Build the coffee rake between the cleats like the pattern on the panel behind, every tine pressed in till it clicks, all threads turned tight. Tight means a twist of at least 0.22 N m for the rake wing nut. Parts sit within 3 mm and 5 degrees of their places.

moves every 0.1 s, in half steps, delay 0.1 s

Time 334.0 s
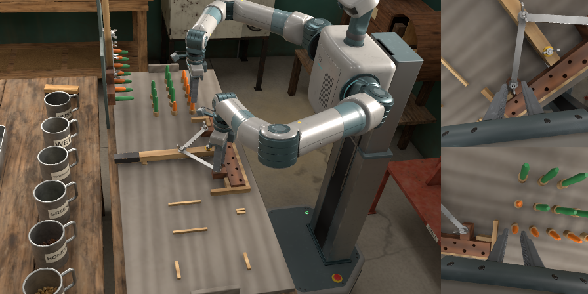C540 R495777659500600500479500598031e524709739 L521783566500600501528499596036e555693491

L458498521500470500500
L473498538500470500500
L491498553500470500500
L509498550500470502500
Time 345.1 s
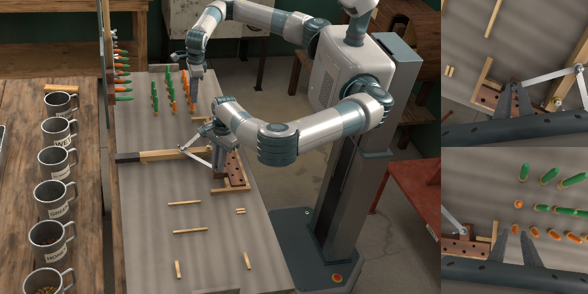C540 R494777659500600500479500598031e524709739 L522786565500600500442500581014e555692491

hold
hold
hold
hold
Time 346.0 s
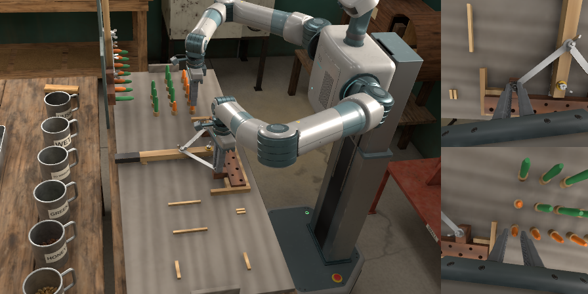C540 R494784659500600500479500598031e524713739 L522786565500600500459499591014e555693491

hold
hold
R502498498500500500469 L504498499500502500520
hold
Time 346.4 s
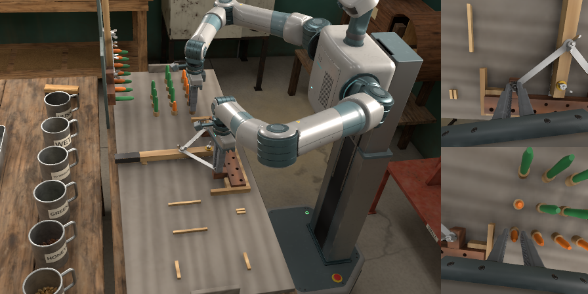C540 R494788659500600500479500598031e524715739 L522786565500600500459499591014e555693491

hold
L500498500500502500500
R502492498 L500492500
R502454498 L502458498e504468503
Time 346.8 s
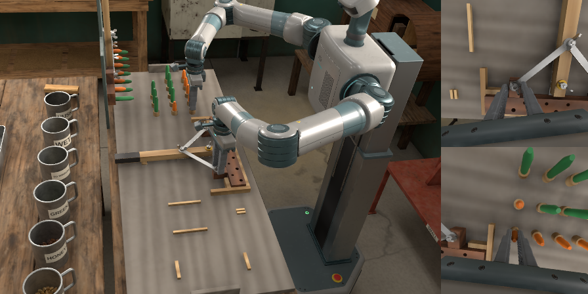C540 R494788659500600500479500598016e524715739 L522786565500600500460500592034e555693491

R503412496 L504422489
R509392485 L511410461
R518402465 L520424432
R530436432e464468449 L525450401
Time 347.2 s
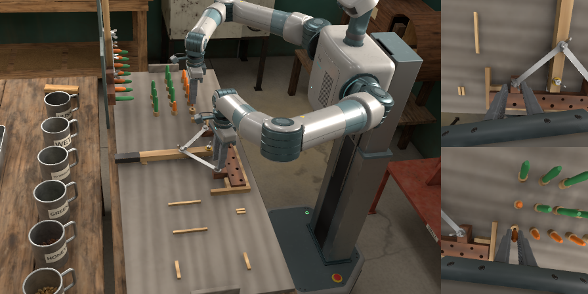C540 R494776658500600500479500598016e523708738 L522775562500600500460500592034e561685486

R539468405 L527468381
R547492384 L529478371
R552502377 L531480369e602502424
R554506375 L531478371
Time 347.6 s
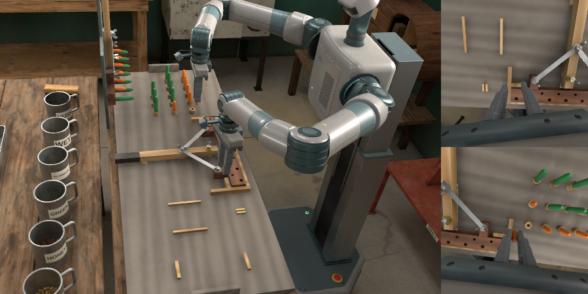C540 R501770643500600501479499598016e514706723 L527769542500600501460499592034e578684472

R554508377 L531476371
R554508377 L530478373
R552506375e465506376 L531478371e600512452
R552506375e471504373 L531478371e596512460
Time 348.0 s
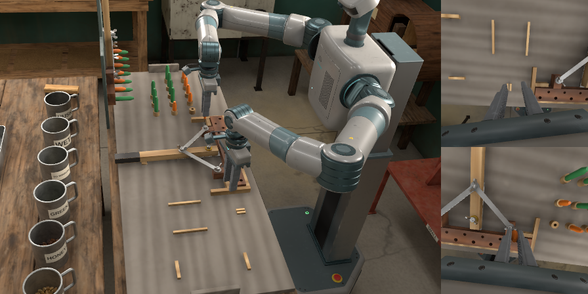C540 R509771621500600501479499598016e507708703 L532765521500600501460499592034e596686462

R552506375e478504370 L531478371e593512465
R552508377e484508369 L530478373e588514471
R552506377 L530478373
R552506377 L530476375
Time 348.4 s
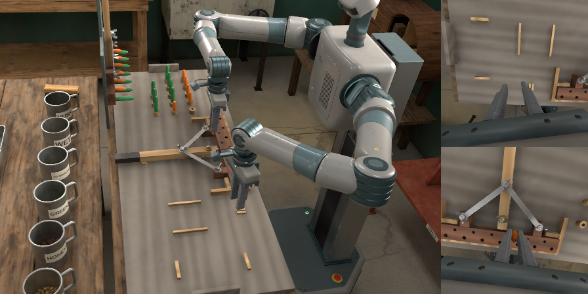C540 R518773600500600501479499598016e504708680 L536762498500600501460499592034e613688456

R554506377 L530478375
R554506377 L530476375
R554508377 L529478381
R552508377 L521484416
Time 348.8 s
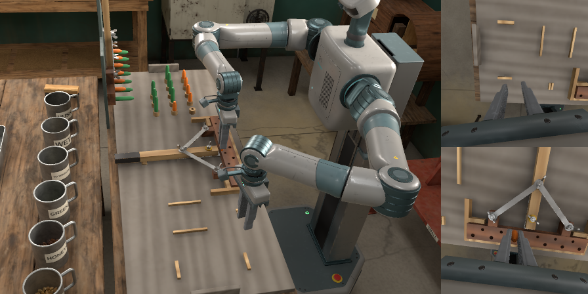C540 R527774578500600501479499598016e506709657 L541759476500600501460499592034e625692454

R549506385 L513490458
R534504421
R519500461 L502496502
hold
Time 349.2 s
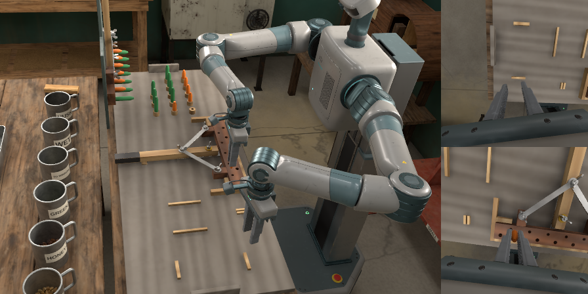C540 R534776560500600501479499598016e510710641 L543758468500600501460499592034e627693453

hold
hold
hold
hold
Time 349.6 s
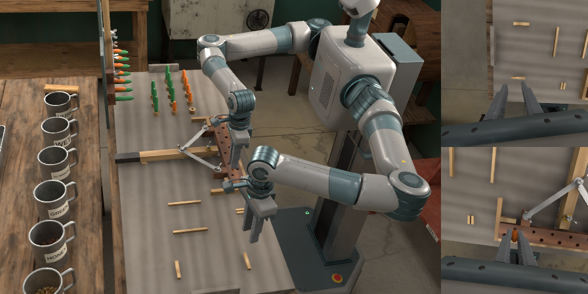C540 R534776560500600500479500598016e510710641 L543757468500600501460499592034e627693453

L502498502
R501500506 L499498506
L499496506
hold
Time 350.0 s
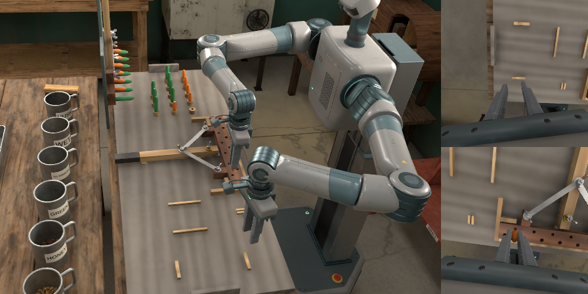C540 R534776560500600500479500598016e510710642 L543758468500600501460499592034e627693453

hold
hold
R504516503
R505532505
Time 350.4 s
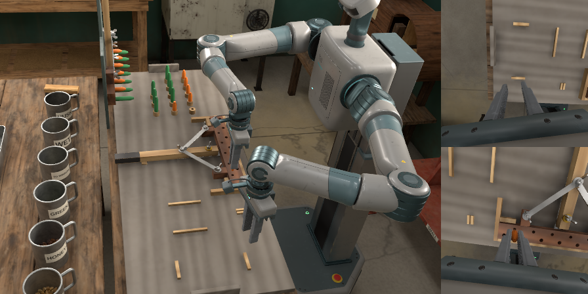C540 R534776560500600500479500598016e510710642 L543757468500600501460499592034e627693453

R505542505
R503538505
R502534502
R504534503
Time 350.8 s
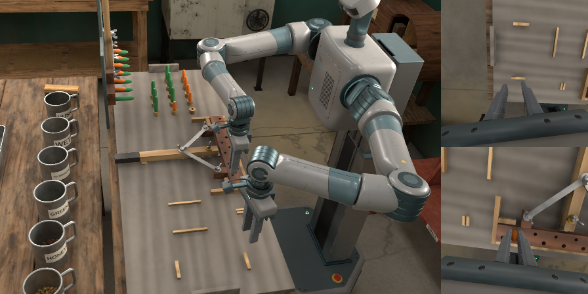C540 R535783561500600500479500598016e510715642 L543757468500600501460499592034e627693453

R502536502
R502534502
R502528502
R502526502500500500500
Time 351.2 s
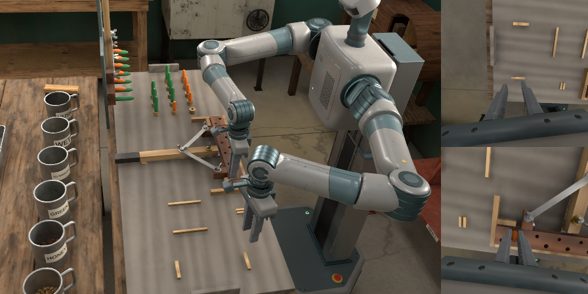C540 R535786561500600500479500598016e510716642 L543757469500600501460499592034e627693453

R502510502
R502496502
R502492502
hold
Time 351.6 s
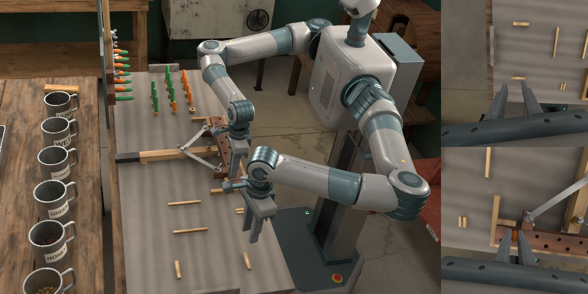C540 R535786561500600500479500598016e510716642 L543758468500600501460499592034e627693453

hold
hold
hold
hold
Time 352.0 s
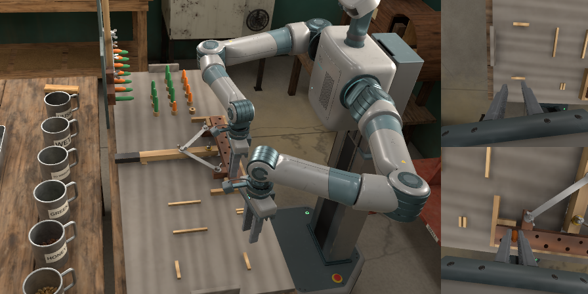C540 R535786561500600500479500598016e510716642 L543757468500600501460499592034e627693453

hold
R502494502500500500515
hold
hold
hold
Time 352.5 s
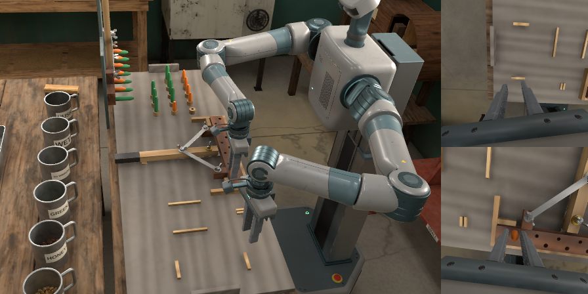C540 R535785560500600500479500598031e510716642 L543757468500600501460499592034e627693453

R502474502
R502432502
R498398512
R493396529
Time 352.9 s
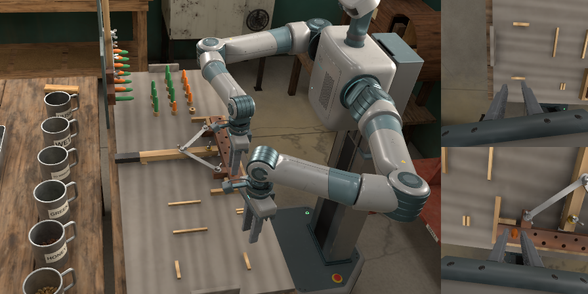C540 R535777561500600500479500598031e510710642 L543757468500600501460499592034e627693453

R482422558
R468458588
R458488612
R454504626
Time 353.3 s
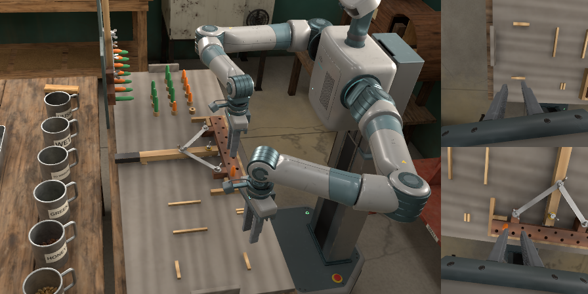C540 R530767573500600500479500598031e506705655 L543757468500600501460499592034e627693453

R453510630
R455512630
R455512630
R453512630
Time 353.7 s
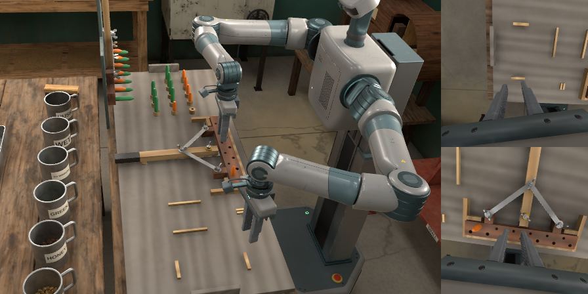C540 R522769594500600499479501598031e504707678 L543757468500600501460499592034e627693453

R453512632
R451512631
R453512632
R453512632
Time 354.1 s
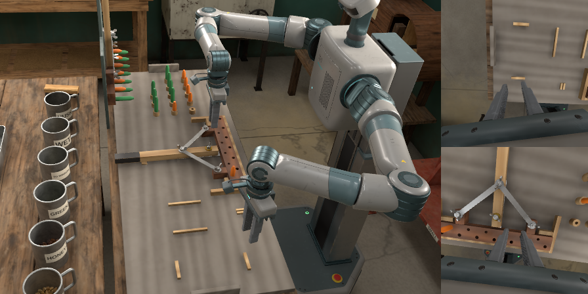C540 R513771616500600499479501598031e507709701 L543757468500600501460499592034e627693453

R453512632e541500627
R453512630 Le496492501
R453512630
R453512630
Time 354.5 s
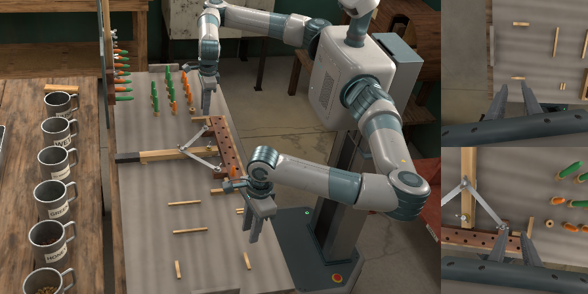C540 R505773638500600499479501598031e514709723 L543757468500600501460499592034e627692453

R453512632
R451512631 L502498502
R451512631
R451512631
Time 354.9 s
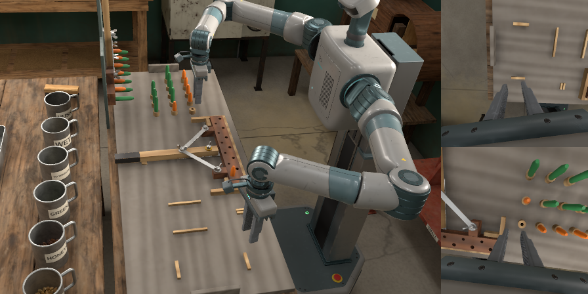C540 R496776660500600499479501598031e525710741 L543757468500600501460499592034e627692453

R461510609
R478504567
hold
R499498506
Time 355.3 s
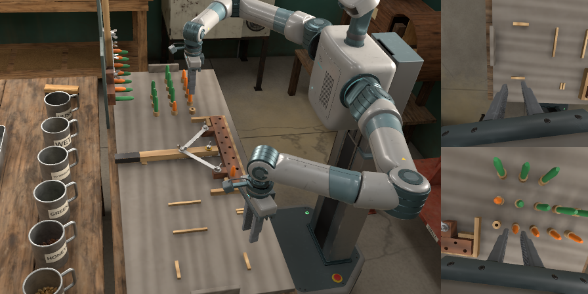C540 R491777674500600499479501598031e532710749 L543757469500600501460499592034e627692453

hold
hold
R502520500
R502542500e497512495
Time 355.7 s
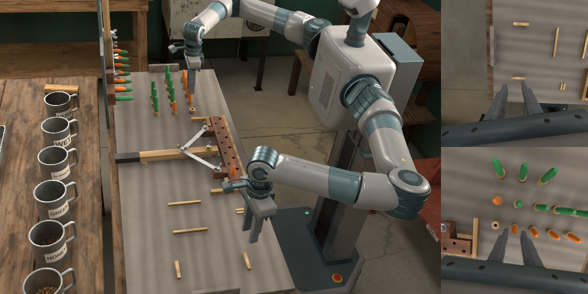C540 R491778674500600500479500598031e532710749 L543757468500600501460499592034e627692453

R502562500
R500562500
R500544500
hold
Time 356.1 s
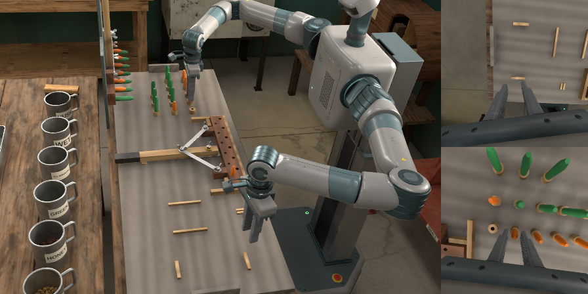C540 R491788674500600500479500598031e532714748 L543757469500600501460499592034e627692453

hold
R504500503500500502470
hold
hold
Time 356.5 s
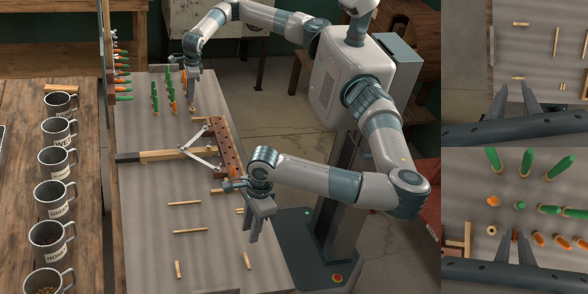C540 R491788674500600500479500598016e532714748 L543757469500600501460499592034e627692453

R502498500
R502492500
R502458498
R506422491
R516414466
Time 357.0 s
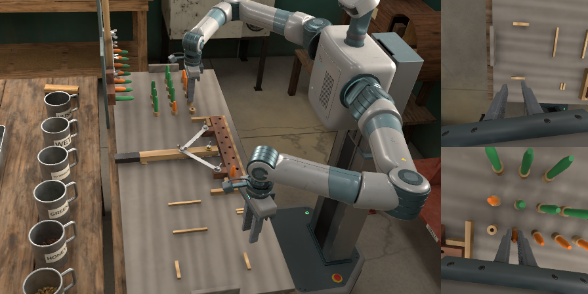C540 R491785674499600500479500598016e532712749 L543757469500600501460499592034e627692453

R527432436
R538464407
R546482388e440496423
R551492381e437494410
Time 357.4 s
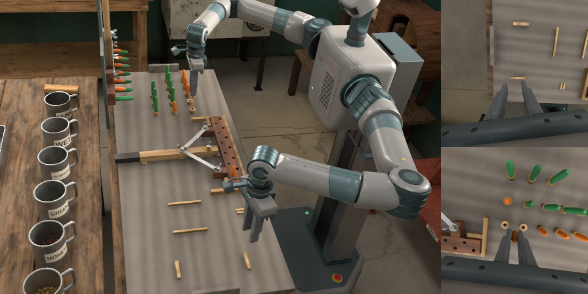C540 R495775663499600500479500598016e525709740 L543757469500600501460499592034e627692453

R554494377
R552494377
R552494377
R552496379
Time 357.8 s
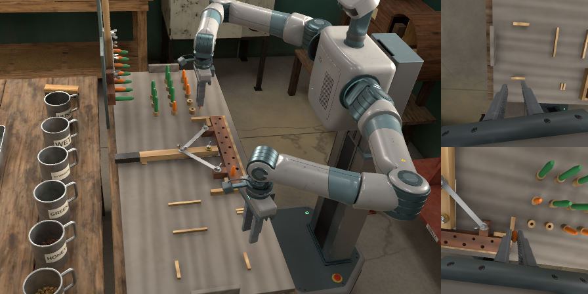C540 R504774642499600500479499598016e514709723 L543757468500600501460499592034e627692453

R553496379
R553496379
R552494379
R552494379
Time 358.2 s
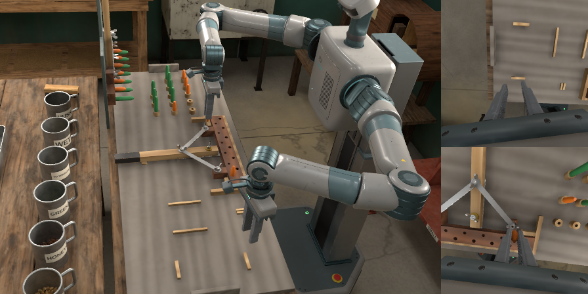C540 R512773621499600500479499598016e507710702 L543757468500600501460499592034e627692453

R552494379e478498370
R552494379e485494367
R552494379
R552496379
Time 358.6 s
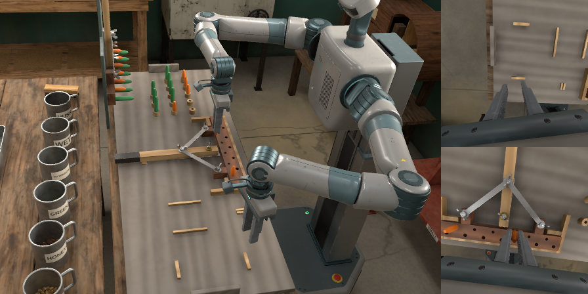C540 R521773600499600501479499598016e504709679 L543757468500600501460499592034e627692453

R551496381
R547508394
R539522413
R525522448
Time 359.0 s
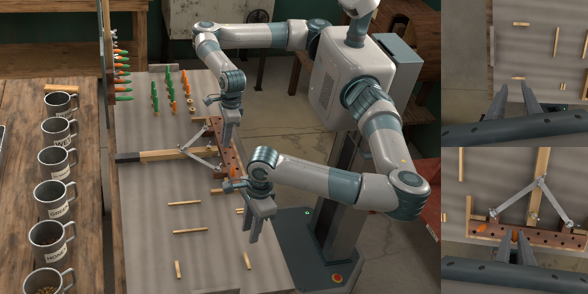C540 R529773580500600501479499598016e505710659 L543757468500600501460499592034e627692453

R512512476
R503502494498500500500
hold
hold
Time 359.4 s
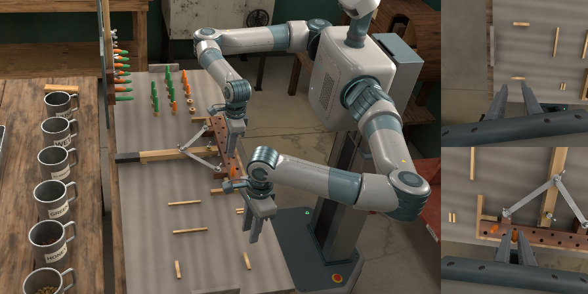C540 R531776575500600500479500598016e506711656 L543757468500600501460499592034e627692453

hold
R503516505
R505534507
R505544509
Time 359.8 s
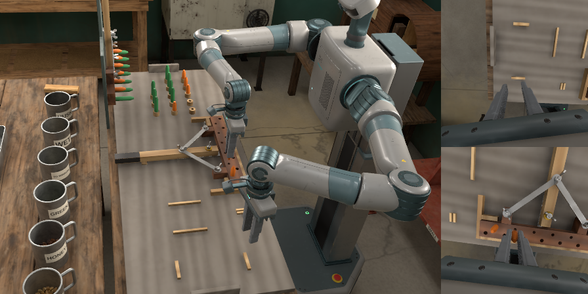C540 R531777575500600500479500598016e506713656 L543757468500600501460499592034e627692453

R503538507
R501534504
R502534502
R502536502
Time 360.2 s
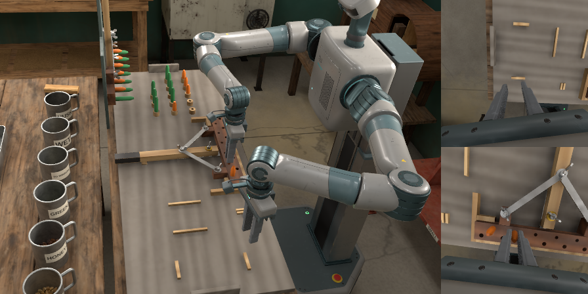C540 R531784575500600500479500598016e506717656 L543757468500600501460499592034e627692453

R502534502
R502528502
R502526502
R502510502
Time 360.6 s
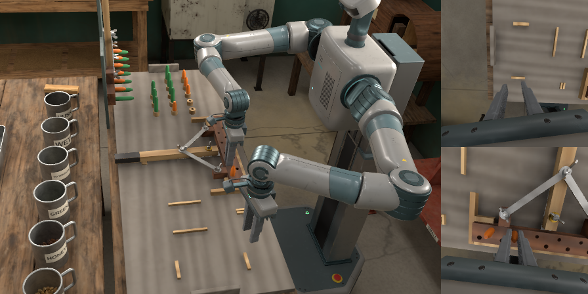C540 R531786575500600500479500598016e506718656 L543757469500600501460499592034e627692453

R502496502
R502492502
hold
hold
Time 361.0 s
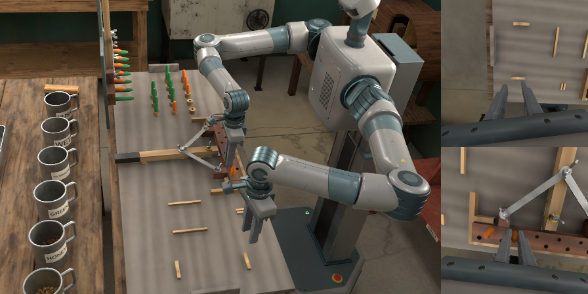C540 R531786575500600500479500598016e506717656 L543758468500600501460499592034e627692453

hold
hold
hold
hold
R502494502500500500515
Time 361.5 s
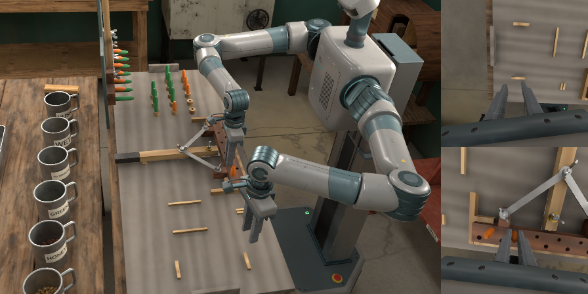C540 R531786575500600500479500598016e506717656 L543757468500600501460499592034e627692453

hold
hold
hold
R502474502
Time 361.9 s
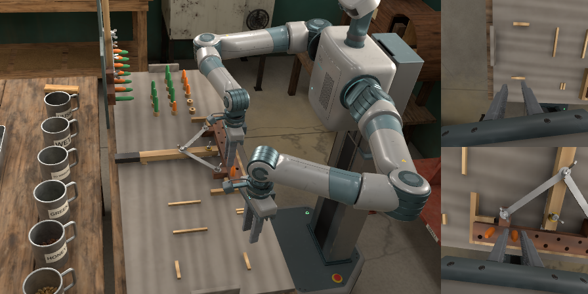C540 R531785575500600500479500598031e506717656 L543757468500600501460499592034e627692453

R502430502
R496398510
R488396524
R471424550
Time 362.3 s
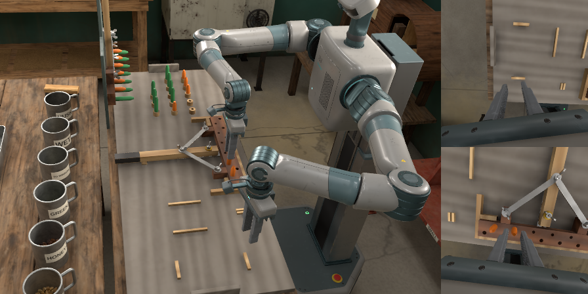C540 R531772576500600500479500598031e505709657 L543757468500600501460499592034e627692453

R450460577
R436490599
R428508611
R425514615
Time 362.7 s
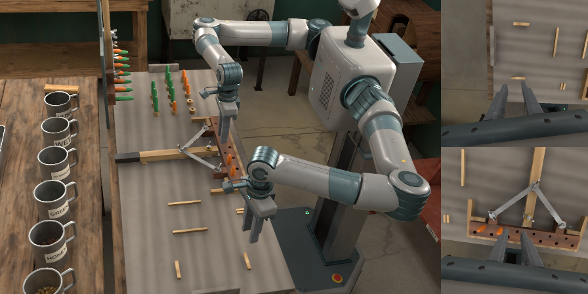C540 R521768590500600500479500598031e504706674 L543757468500600501460499592034e627692453

R425516615
R425516615
R425514615
R423514615
